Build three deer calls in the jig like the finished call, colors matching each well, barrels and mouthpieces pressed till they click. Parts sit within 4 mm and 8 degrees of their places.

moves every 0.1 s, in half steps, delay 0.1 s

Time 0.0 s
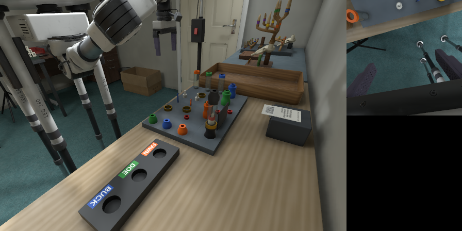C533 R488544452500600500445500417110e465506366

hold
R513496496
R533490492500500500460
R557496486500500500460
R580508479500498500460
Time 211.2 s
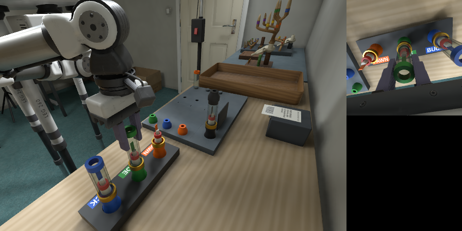C533 R474565320501600500448500415029e385525328

R500506500
R500508500
R500510500
hold
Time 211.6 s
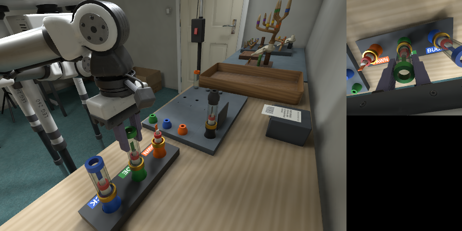C533 R474566320501600500448500415029e385526328

R501502499
R500502500
hold
hold
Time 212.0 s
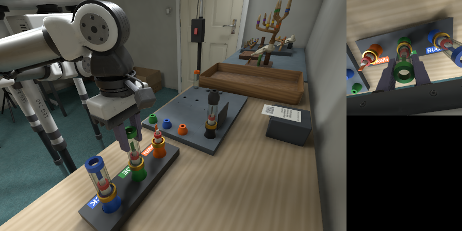C533 R474566320500600500448500415029e385526328

hold
hold
hold
R500498500
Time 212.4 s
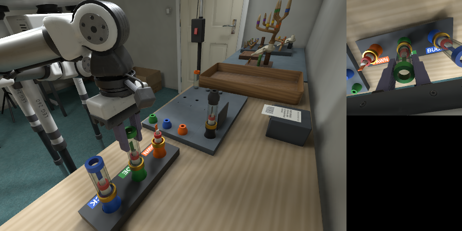C533 R474566320501600500448500415029e385526328

R500494500
R500492500
hold
R500502500
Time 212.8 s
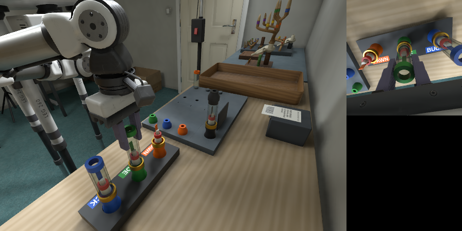C533 R474565320501600500448500415029e385525328

R500506500
R500508500
R500508500
R500506500
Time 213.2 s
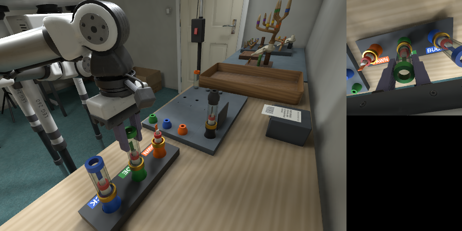C533 R474566320501600500448500415029e385526328

hold
hold
R500504500
R500508500
R500512500
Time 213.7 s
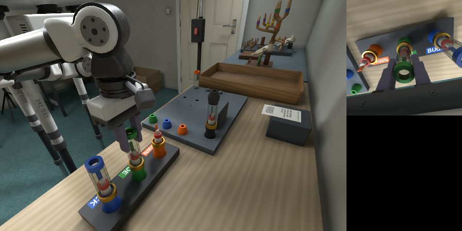C533 R474566320501600500448500415029e385526328

R500514500
R500516500
R500518500
R500522500
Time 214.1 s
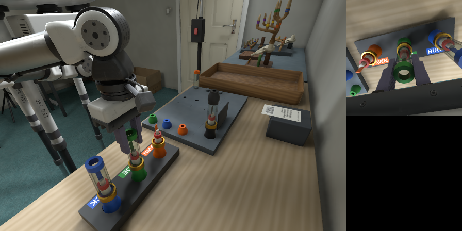C533 R474568320501600500448500415029e385527328

R500526500
R500524500
R500528500
R501532499
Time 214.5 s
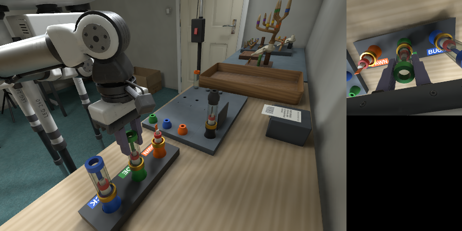C533 R474569320501600499448500415029e384527328

R501538499
R500542497
R503504497500500500500
R501504499501500501500
hold
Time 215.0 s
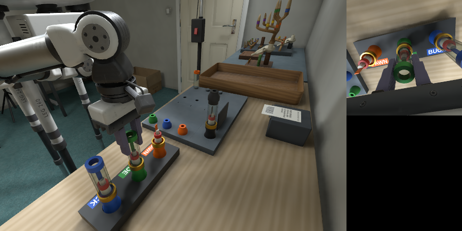C533 R474569320501600500448500415029e384527328

hold
hold
hold
R500500500500500500500
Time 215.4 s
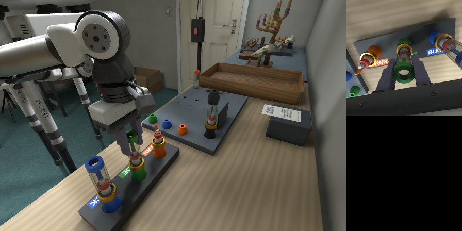C533 R474569320501600500448500415029e384527328

hold
hold
hold
R500500500500500500515
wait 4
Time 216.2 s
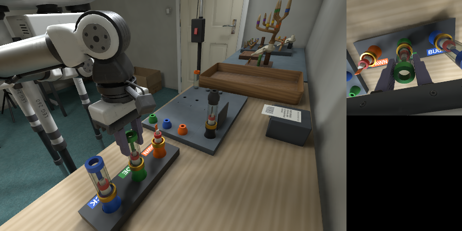C533 R474569320501600499448500415039e384527328

hold
hold
hold
R500472500501500501500
R500444503e505456509
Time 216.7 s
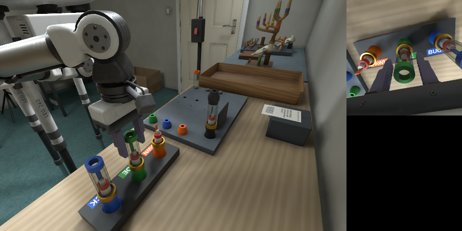C533 R474569320501600499448500415044e384527328

R505436512e505438514
R510446526e509446513
R521462556
R533478584
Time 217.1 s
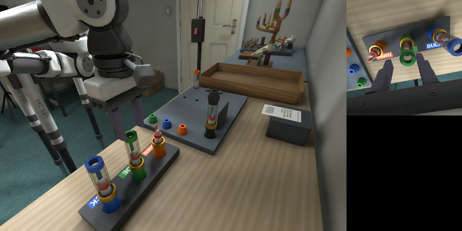C533 R475557322501600500448500415044e386517331

R539488600
R539494605
R540500607
R540502607e561494502
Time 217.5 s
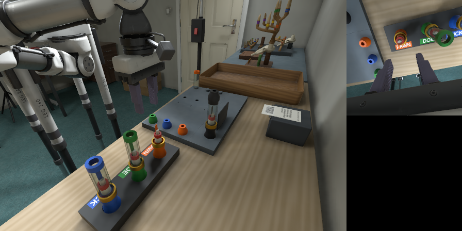C533 R482553343500600500448500415044e393512331

R541502608
R540504607
R540504607
R540506607
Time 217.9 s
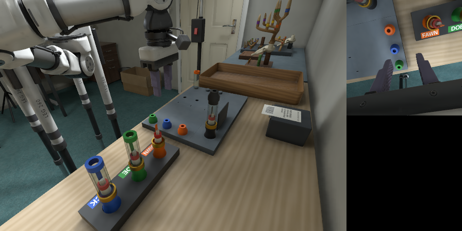C533 R491554366500600500447500415044e407510332

R541506605
R543506607e588496526
R540506607e596514526
R540506607e600522531
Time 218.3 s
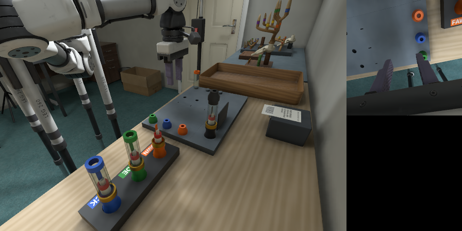C533 R499555389500600500447500415044e425507337

R540506607
R540508607
R540508607
R541508605e587508564
